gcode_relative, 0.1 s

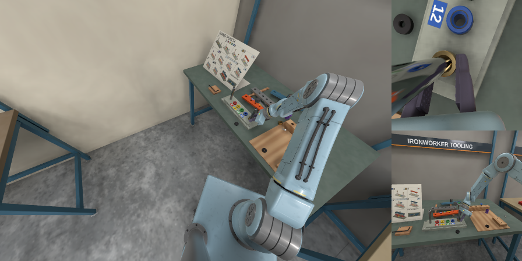R 636 59 39, 12 60 -79, 98 -19 0, 26. Camera 5 210 700, 51 20 -84, 36 -93 0

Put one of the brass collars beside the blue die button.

G91 G1 X0.0 Y0.0 Z0.0 A0.0 B0.0 C0.0 S36.0
